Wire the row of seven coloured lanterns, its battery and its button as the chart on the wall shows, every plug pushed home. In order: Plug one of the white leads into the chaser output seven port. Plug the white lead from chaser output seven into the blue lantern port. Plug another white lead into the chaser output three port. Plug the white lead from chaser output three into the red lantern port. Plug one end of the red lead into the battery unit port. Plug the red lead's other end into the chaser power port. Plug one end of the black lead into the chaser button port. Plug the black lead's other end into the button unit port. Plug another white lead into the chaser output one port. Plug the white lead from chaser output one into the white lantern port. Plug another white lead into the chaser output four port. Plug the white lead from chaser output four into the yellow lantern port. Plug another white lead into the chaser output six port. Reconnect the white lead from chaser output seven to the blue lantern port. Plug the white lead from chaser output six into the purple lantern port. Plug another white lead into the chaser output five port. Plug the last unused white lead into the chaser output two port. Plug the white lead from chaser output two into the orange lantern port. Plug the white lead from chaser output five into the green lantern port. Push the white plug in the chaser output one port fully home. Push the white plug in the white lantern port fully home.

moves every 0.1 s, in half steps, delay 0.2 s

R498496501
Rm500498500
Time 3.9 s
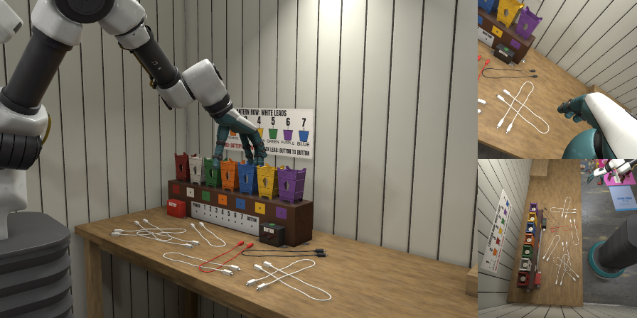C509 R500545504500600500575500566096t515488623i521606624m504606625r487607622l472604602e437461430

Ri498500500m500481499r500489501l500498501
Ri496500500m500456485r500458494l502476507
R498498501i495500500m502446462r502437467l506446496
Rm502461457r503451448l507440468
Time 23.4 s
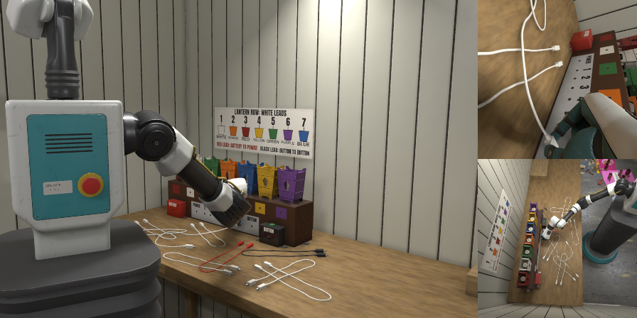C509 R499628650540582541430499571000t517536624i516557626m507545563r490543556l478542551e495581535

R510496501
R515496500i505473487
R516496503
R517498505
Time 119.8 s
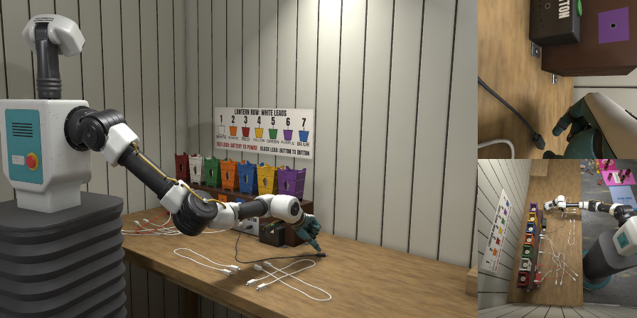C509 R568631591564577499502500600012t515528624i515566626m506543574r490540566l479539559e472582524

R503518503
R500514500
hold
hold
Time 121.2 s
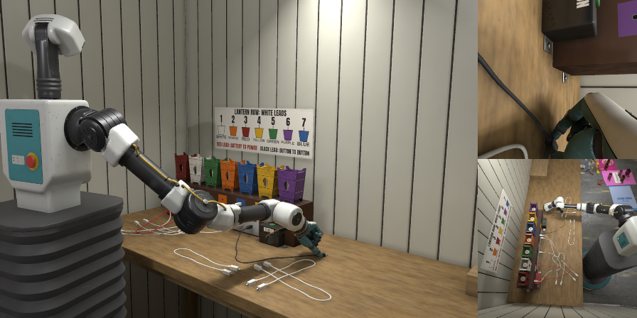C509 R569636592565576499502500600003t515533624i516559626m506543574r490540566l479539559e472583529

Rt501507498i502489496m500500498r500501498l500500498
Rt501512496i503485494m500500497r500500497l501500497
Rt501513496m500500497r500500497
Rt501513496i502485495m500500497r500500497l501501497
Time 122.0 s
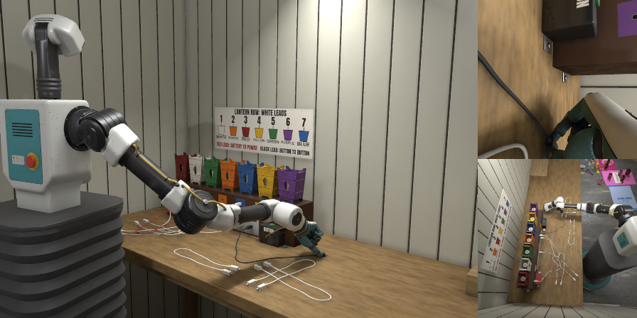C509 R569636592565576499502500600000t515535624i516556626m507544569r490540561l479540555e472583528

Rt502513496m500500497r500501497l500501498
R495494496t503520493i504479491m500500497
R492480498t503523491i504476489
R487454502498492501500t503520492i504479491m500501498r499501499l500501499
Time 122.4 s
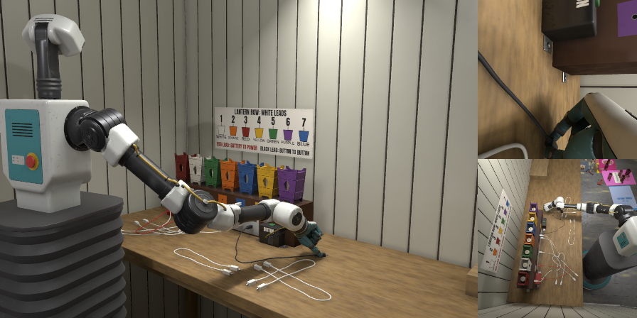C509 R569636592565576499502500600000t515535624i516556626m507544566r490541558l479540552e472583528

R473428507497482503500t502513496i503486495
R452418509494470507500t501511496i502487495r500501499
R428424510489460509500t501514495i502484494r500502499
R411442512488452511500t502516494i502482493
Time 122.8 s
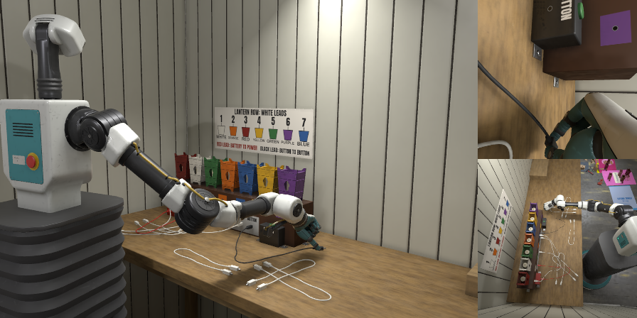C509 R565626593563578503493502600001t515535624i517556626m507545563r490542556l478542551e475577518

R399464512488446513500t503519493i504480492
R396486513490448512500t503521492i504478490
R396500515495450509500t503523491i505476489
R400518521503454505500
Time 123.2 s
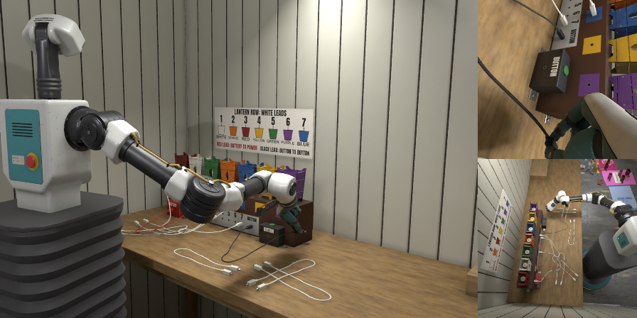C509 R546616596553583517457509590000t515535624i516556626m507545563r490543556l478542551e479566507

R404536528512460501500
R417548534518470497500
R435554537521478494500
R460546536518486495500t503520492i504480491
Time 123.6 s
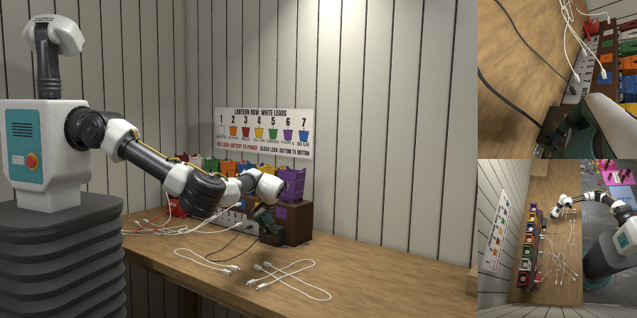C509 R525622601544582536431505573000t515535624i516556626m507545563r490543556l478542551e476568503

R494522529t502513496i502487495m500501499
R510502524t502511497i502489496
R511496518t502510497
R507498510
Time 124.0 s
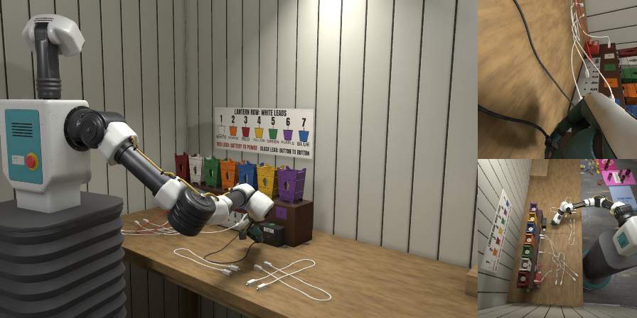C509 R519630609543577548426500567001t515535624i516556626m507545563r490543556l478542551e471578509

hold
hold
hold
R503494505
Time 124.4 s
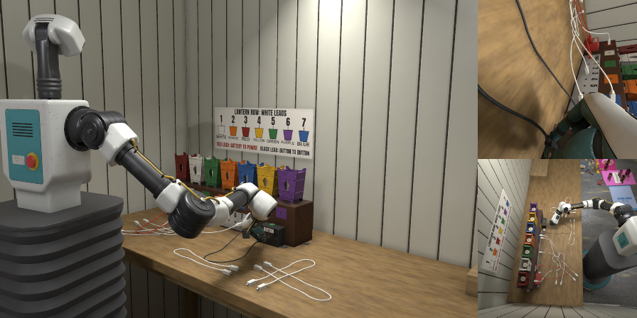C509 R521630611543577548426500567002t516534624i516556626m507546562r490543556l478542551e471580511

R505492510
R507494512498498499500t501512497i502488496
R505496510
R506496508500500500500
R504496507
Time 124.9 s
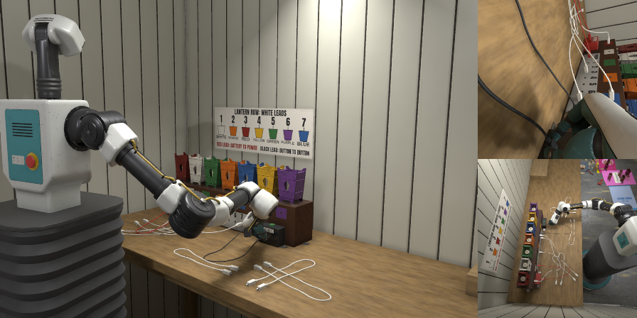C509 R522629613543577548425500566002t516534624i516556626m507546562r490543556l478542551e471581515

R502498507
R502498507
R504496507
R507496506t501514495i502485494
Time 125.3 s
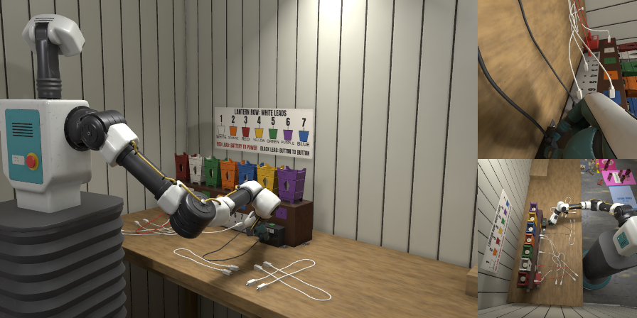C509 R523630614542577548425500566002t516535624i516557626m507546562r490543556l478542551e471582517

R505496506t501516494i503482493
Rt501519493i503480492
Rt501521491i504478490
Rt502523490i505476489
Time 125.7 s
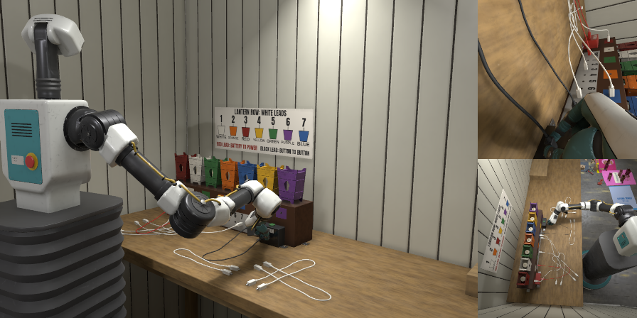C509 R524629615542577548425500566001t517535624i516556626m507546562r490543556l478542551e471582519

Rt502524490i505474488
R507498506
R508496509
R509496511
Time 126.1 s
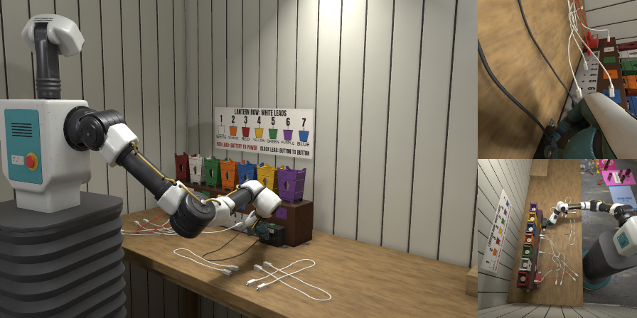C509 R524629615542577548425500566000t517535624i516556626m507546562r490543556l478542551e471582519

R511498512
R513498512
R513498512
R513498512
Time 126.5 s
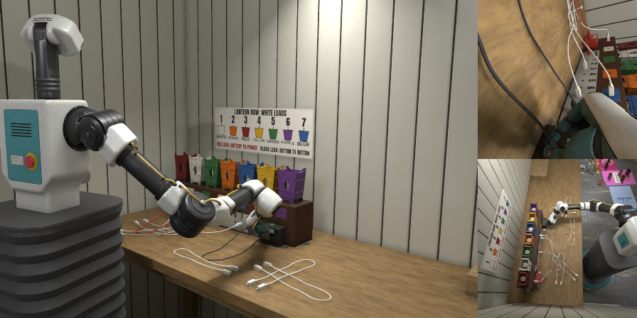C509 R525629615542577548425500566000t518535624i516556626m507546562r490543556l478542551e471583521

hold
Rt499524490
hold
R507496506t499518493i503480492
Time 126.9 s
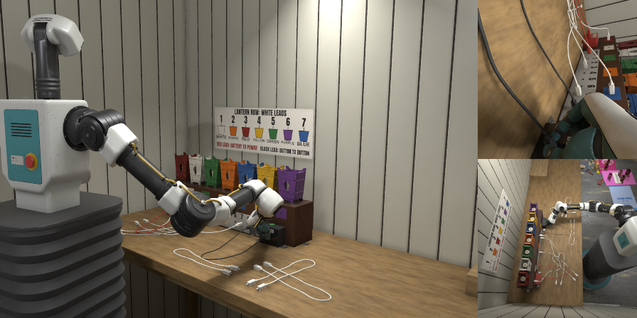C509 R525629616542578548425500566000t518536624i516556626m507546562r490543556l478542551e471583522

R501496502t500506498i501493498
R496496501500500500500t500499500i500501500
R496496501t500497500i499503500
Rt500496500i499505500
R496494499t499492500i499509499m500499505r500498504l500499501
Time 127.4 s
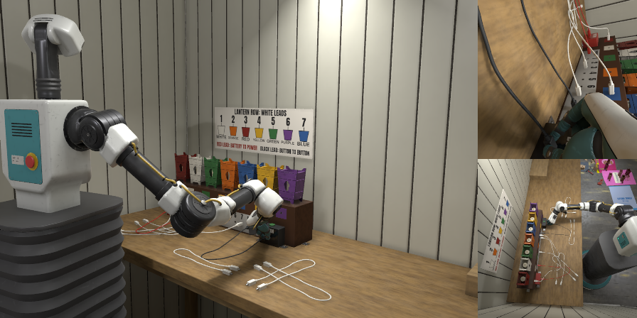C509 R525629616542578548425500566003t518533624i517558626m507546562r490543556l478542551e471583521

R495490496t498494500i499506499m500498507l501498505
R487478486t498498500m500497506r500498507l500499504
R475466478t498501500m500499505r500500504l500499503
R458452481498496499500m499501504r500500503l500500502
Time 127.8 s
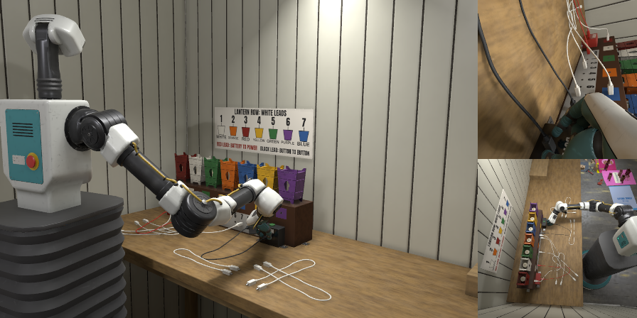C509 R525628616542578548425500566013t517527624i515566625m507544568r490541560l478540554e472581518

R440446491498488499500m499501504r500500502
R421456506496482499500m500500502r500500502l501500502
R405468518494478498500i500499500m500500502r500500502
R396482522496476499500l500500502
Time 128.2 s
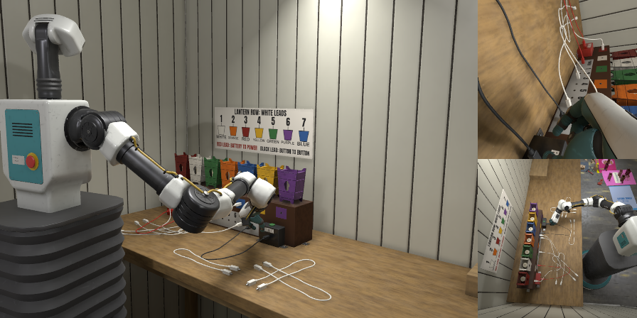C509 R514618612540578549421501562012t515528624i515566625m506544573r490541564l478540557e475574508

R394490519496476499500r500499501
R398496514498476499500l500500501
R401498511498478499500
R412498508498482499500
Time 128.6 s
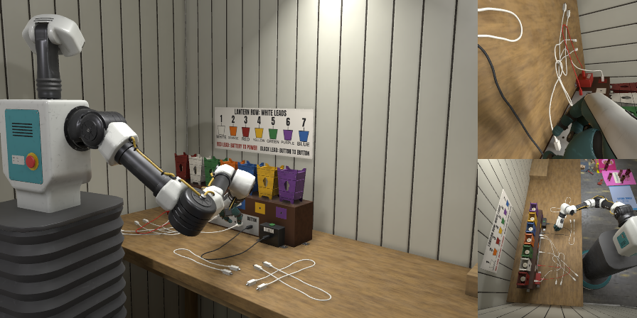C509 R492615617532579553412504547012t515528624i515565625m506543574r490540566l478540559e469580509

R431496507499488502500
R462496503499492502500
R487498500
R498498501
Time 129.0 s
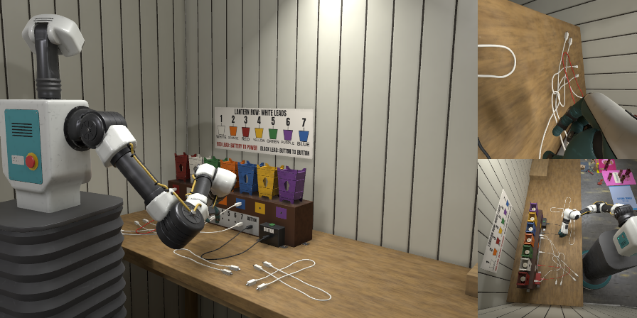C509 R475615618525579556407504536012t515528624i515565625m506544574r490540566l478539559e463588511

hold
hold
hold
R497498503
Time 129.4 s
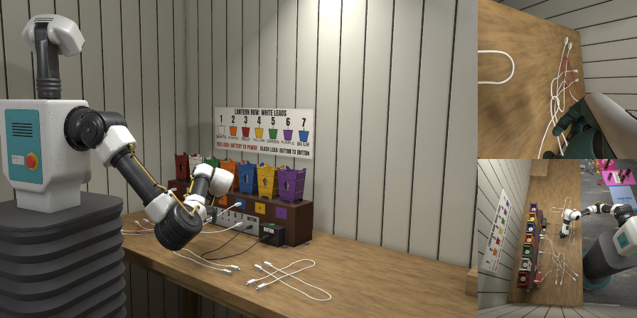C509 R474615618525579556406504535012t515528624i515565625m506544574r490540566l478539559e463588511

hold
R497498503
hold
hold
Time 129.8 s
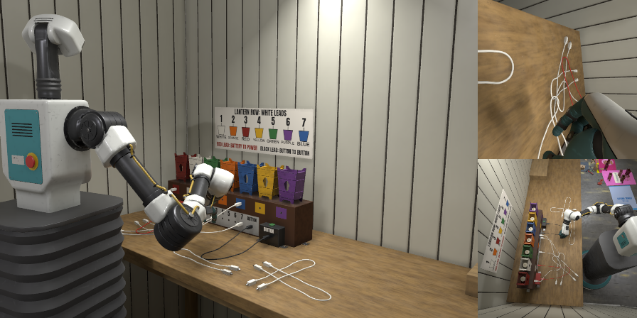C509 R474615618525579556406504535012t515528624i515565625m506544574r490540566l478539559e462589511

hold
B500501504
B499504516
B497508531
B496511546
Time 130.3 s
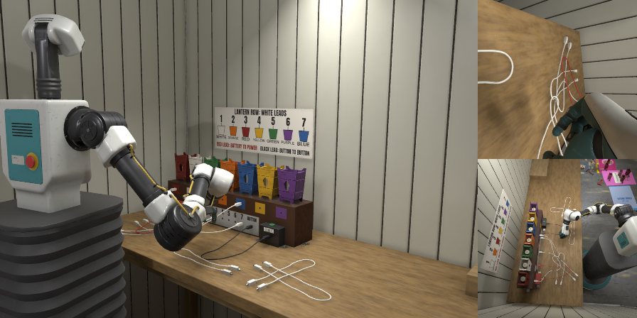C509 R473615619524579556406504534012t515528624i515565625m506544574r490540566l478539559e462589514

B496513558
B495515564
B494516566
B495516564
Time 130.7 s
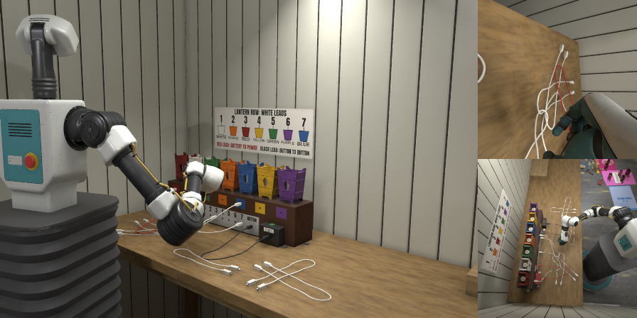C509 R456615635515579559402504520012t515528624i515565625m506544574r490540566l478539559e461589531

B495514559
B496511548
B498508533
B499504515
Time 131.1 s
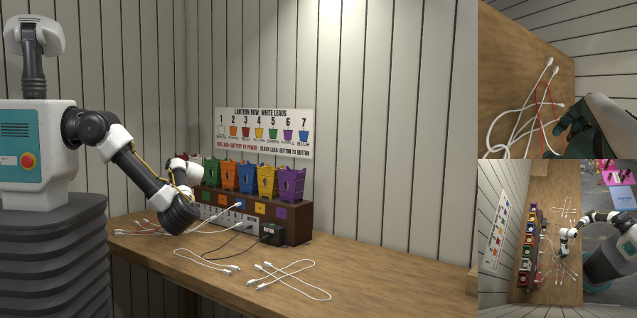C509 R431615651504579561400504501012t515528624i515565625m506544574r490540566l478539559e457589548

hold
hold
hold
hold
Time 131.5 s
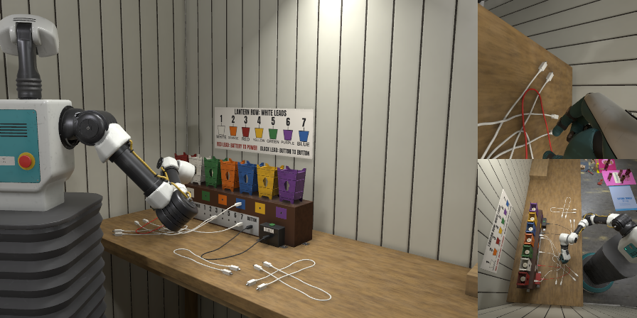C509 R426615653501579561400504497012t515528624i515565625m506544574r490540566l478539559e456588550

hold
R483504516500490500500
R470510531502480501500
R460514545501474502500
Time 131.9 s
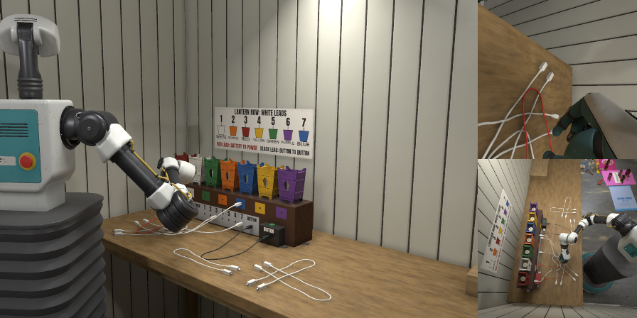C509 R426616654501579561400504496012t515528624i515565625m506544574r490540566l478539559e454591552

R453516553499470502500
R450516558499466502500
R452516557499466502500
R452516557499466502500
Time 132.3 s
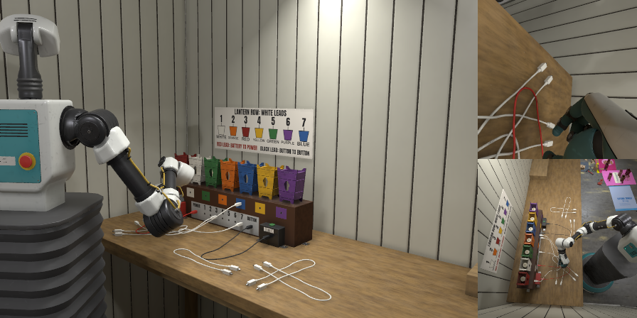C509 R416619664487579560403503475012t515528624i515565625m506544574r490540566l478539559e436599571

R456518558500466500500
R466522559501470502500
R477524558501474502500
R487522550501478502500
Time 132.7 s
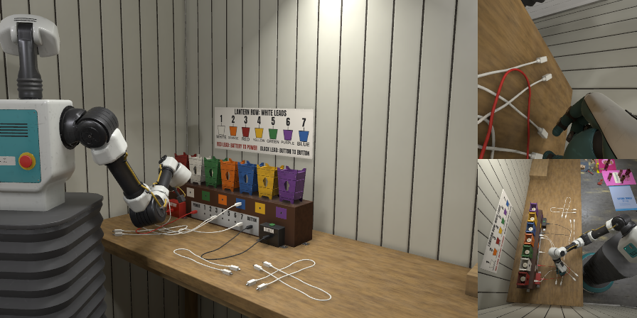C509 R406624677470578555413501451012t515528624i515565625m506544574r490540566l478539559e423596592

R495516538501484502500
R499508518
hold
R499498498501500498500
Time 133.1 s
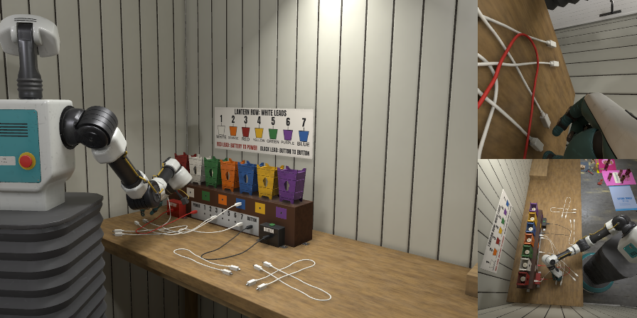C509 R403629687460577550421499438012t515528624i515565625m506544574r490540566l478539559e419587605

R499496498
R496498499
R494508498500492500500
R490518499502484501500
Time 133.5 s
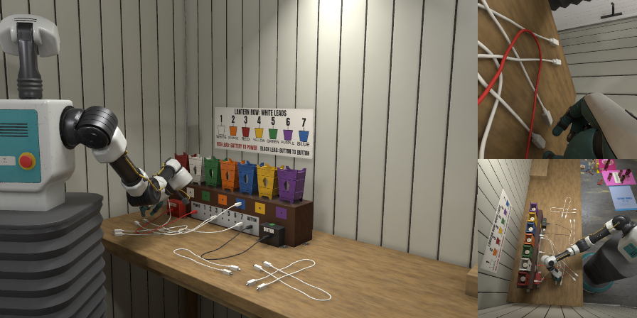C509 R403629687460577550421500438012t515528624i515565625m506544574r490540566l478539559e419587605

R489520501502486501500
R492520500500490500500
R494518498
R494512498501498498500
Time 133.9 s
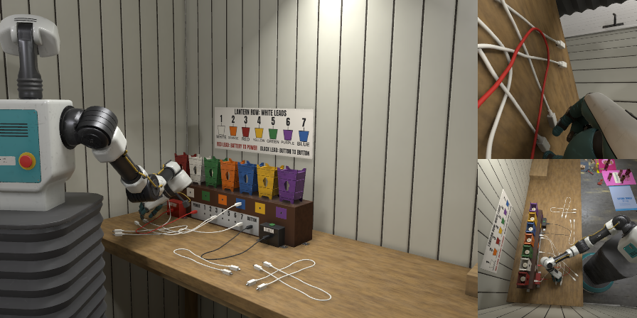C509 R402634687456576547427500431012t515528624i515565625m506544574r490540566l478539559e417583610

hold
hold
hold
hold
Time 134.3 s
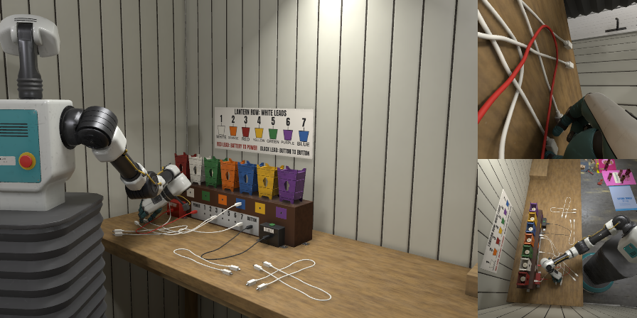C509 R401636687455577546429500430012t515528624i515565625m506544574r490540566l478539559e416582611

R499498498
hold
R499498496
Ri499500500
R499498498
hold
Rt500504500i500495500
R500498500
R501498502t500504500i501494500
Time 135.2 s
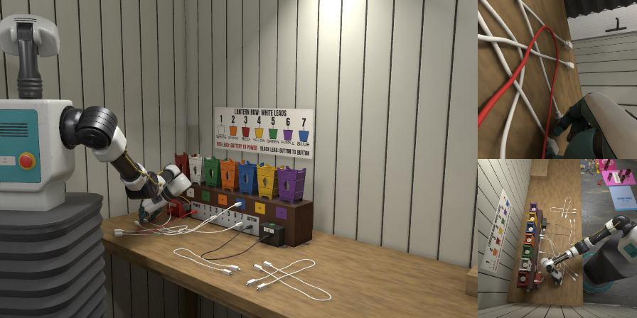C509 R401636687455577546429500430011t515529624i515565626m506544574r490540566l478539559e416582610

Rt500503500i501493499
Rt500503500i501493499
Rt500503500i501493499
Rt500503501i501494500
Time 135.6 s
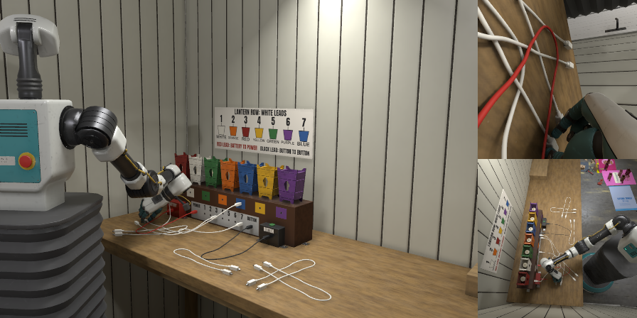C509 R402636688455576546429500430004t515533624i515560626m506544574r490540566l478539559e416581611

Rt500501500
Rt500504499i501493498m500500499
R500498500t501510496i502488495m500500497r500500498l501500498
R501484498t502518493i504481491r500500497
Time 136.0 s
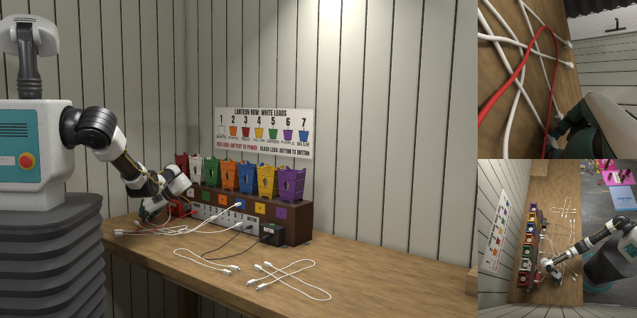C509 R402636687455576546429500430002t515534625i516559627m506544574r490540566l478539559e417581611

R503468497500502500500t503523490i505477489m500500497r500500497l501500497
R506446485499508502500t502516494i502485494m500500497r500500497
R510432472497512503500t501509497i501491497m500500497r500500497l500500498
R526428460495520503500t502510497i502490497m500500497r500500497l500500498
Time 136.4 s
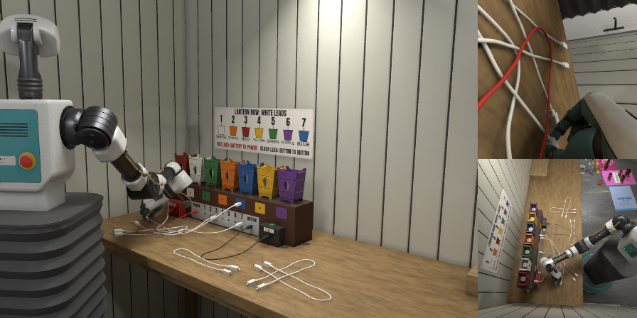C509 R403630687456577547427500432000t515536624i516557625m506544570r490540562l479540556e418584608

R547428453495532503500t502513496i502487495m500500497r500500497l500501498
R566436453496540501500t503516495i503484494m500500497r500501497l500501498
R581448457496546499500t503518493i503482492m500500497l500501498
R589464468497552497500t503520492i504480491m500500497r500501498l500501498
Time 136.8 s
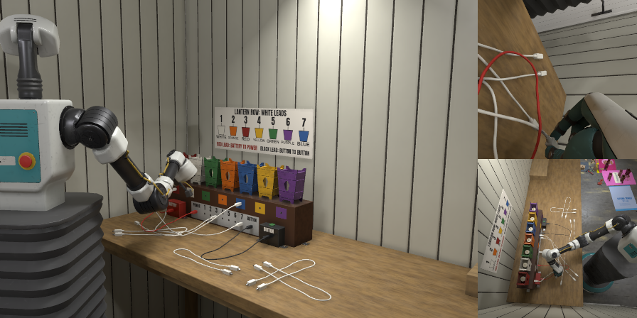C509 R413616678467578553413497450000t515535624i516557625m506544566r490540559l479540553e431592592

R590476478497554495500t503522491i504478490r500501498
R587488488498558493500m500501498l500501499
R580500496500560492500r499501499
R570512504502558492500r499502499
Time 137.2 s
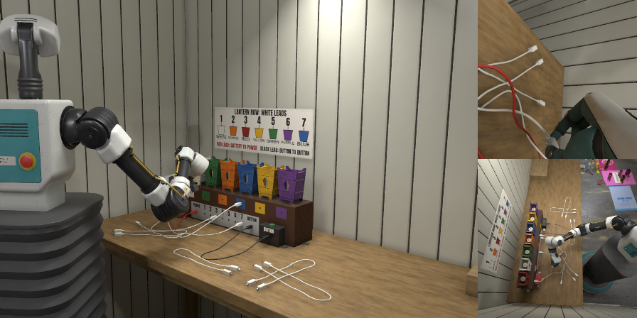C509 R435611673494580559401500489000t515536624i516557625m506545563r490541556l478542551e449589575

R562522508502558492500
R551532511504560495500
R534540512507558498500
R518552516509558498500
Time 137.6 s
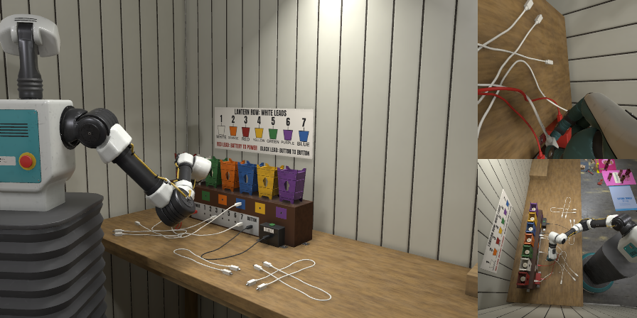C509 R450616674523580556406504533000t515536624i517557625m506545563r490543556l478542551e451591566

R505562520510554501500
R500550523508538500500
R508522523504518499500
R513504520
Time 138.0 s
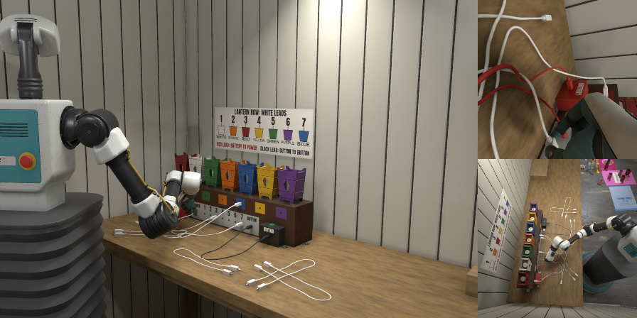C509 R453628678542577548424500565000t515536624i517557625m506545563r490543556l478542551e436601565

R512500516t504519493i503482492
R506498508t503512496i501489496
R501496502t502509497i500491497
R498496499
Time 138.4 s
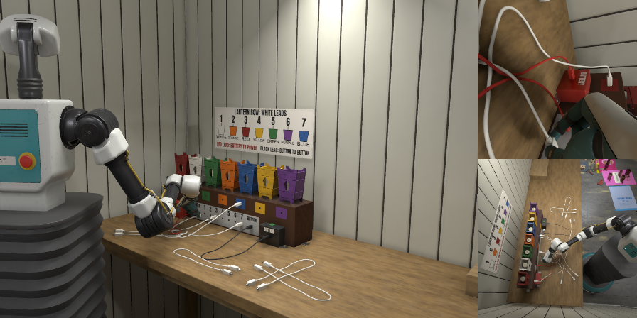C509 R456629682543577548426500567000t516536624i517557625m506545563r490543556l478542551e435600568

hold
hold
R499496502501496498500
R501494504501492498500
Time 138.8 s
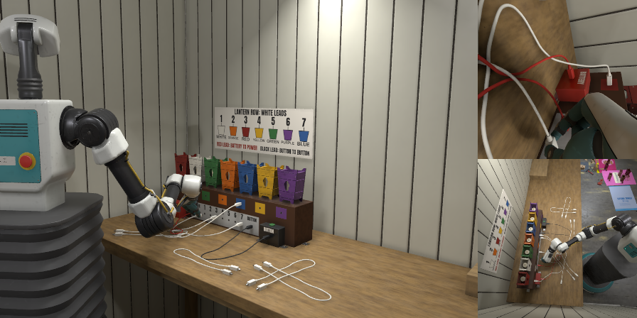C509 R456628682543577548426500567001t516536624i516558626m506545563r490543556l478542551e435600569

R504492507501494498500i502489496
R504494507
R504496507
R505498506
